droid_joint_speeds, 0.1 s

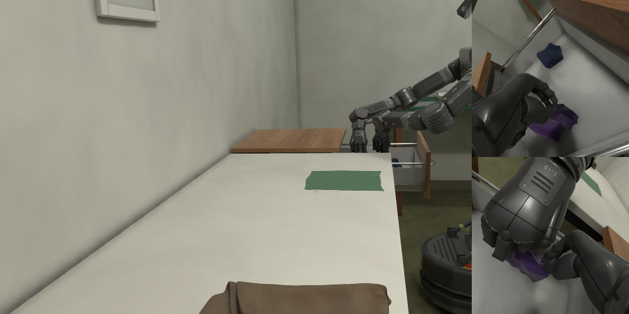R joints 65 4 -71 50 91 -60 -57, 527 75 715, -6 3 -100, 1 100 3, 0, tips 15 39 125, 25 50 126, 6 51 126, -10 43 56, -22 42 50. L joints 55 37 -72 95 80 -56 -45, 434 76 714, 6 3 -100, 1 100 3, 0, tips 16 -43 122, 24 -55 124, 6 -55 123, -10 -43 56, -22 -41 51. Torso joints 243. Base. Camera 458 2283 1227, 29 -93 -21, -96 -29 -7

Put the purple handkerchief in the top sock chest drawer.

[-0.19, 0.23, 0.14, 0.06, 0.11, 0.02, -0.34, 1.00, 0.000, 0.000, 0.000, 0.000, 0.000, 0.000, 0.000, 0.000, 0.000, 0.000, 0.000, 0.000, 0.000, 0.000, 0.000, -0.01, -0.33, -0.14, -0.18, -0.36, 0.01, 0.25, 1.00, 0.000, 0.000, 0.000, 0.000, 0.000, 0.000, 0.000, 0.000, 0.000, 0.000, 0.000, 0.000, 0.000, 0.000, 0.000, 0.000, 0.000, 0.000, 0.00]
